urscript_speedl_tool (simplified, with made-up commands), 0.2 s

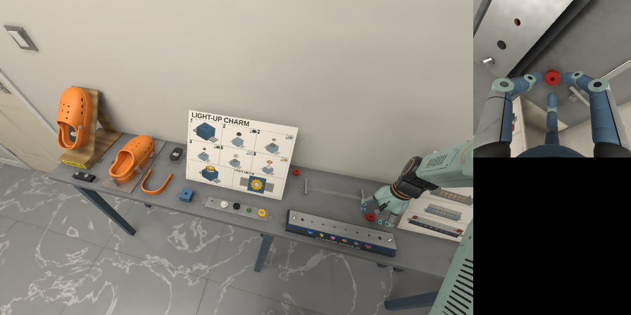R 508 687 321, 0 100 0, -4 0 100, 38, tips 0 -28 147, 23 13 146, -24 13 146. Base. Camera 730, 0 76 65, 100 0 0

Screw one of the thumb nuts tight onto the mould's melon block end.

speedl(in_tool([-0.001, 0.000, 0.003, 0.02, 0.02, -0.01]), a=5)
rq_move(184)
set_thumb([0.000, 0.000, 0.000])
set_index([0.000, 0.000, 0.000])
set_middle([0.000, 0.000, 0.000])
set_base([0.000, 0.000, 0.00])
